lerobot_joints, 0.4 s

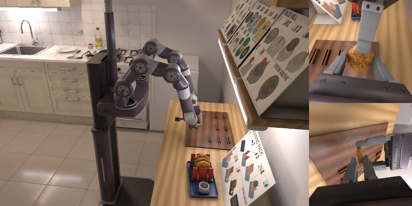R joints -2 36 56 72 91 44 -88, 462 -23 121, 19 70 -69, -17 71 68, 20. L joints -4 38 64 58 87 45 7, 467 7 101, 16 -71 -68, -97 2 -25, 68. Torso joints 836. Base. Camera 384 -1429 998, -11 88 -46, 99 13 0
{"right_j1.pos": -1.6, "right_j2.pos": 36.0, "right_j3.pos": 56.2, "right_j4.pos": 72.0, "right_j5.pos": 91.1, "right_j6.pos": 44.0, "right_j7.pos": -88.4, "right_grip.pos": 21, "left_j1.pos": -3.5, "left_j2.pos": 37.9, "left_j3.pos": 64.0, "left_j4.pos": 58.3, "left_j5.pos": 86.9, "left_j6.pos": 44.7, "left_j7.pos": 7.4, "left_grip.pos": 73, "t1.pos": 836.0, "forward.pos": 0.0, "left.pos": 0.0, "turn_left.pos": 0.0}

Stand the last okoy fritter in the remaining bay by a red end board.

{"right_j1.pos": -2.0, "right_j2.pos": 36.6, "right_j3.pos": 56.4, "right_j4.pos": 71.4, "right_j5.pos": 91.8, "right_j6.pos": 43.8, "right_j7.pos": -88.6, "right_grip.pos": 21, "left_j1.pos": -3.5, "left_j2.pos": 37.9, "left_j3.pos": 64.0, "left_j4.pos": 58.3, "left_j5.pos": 86.9, "left_j6.pos": 44.7, "left_j7.pos": 7.3, "left_grip.pos": 72, "t1.pos": 836.0, "forward.pos": 0.0, "left.pos": 0.0, "turn_left.pos": 0.0}
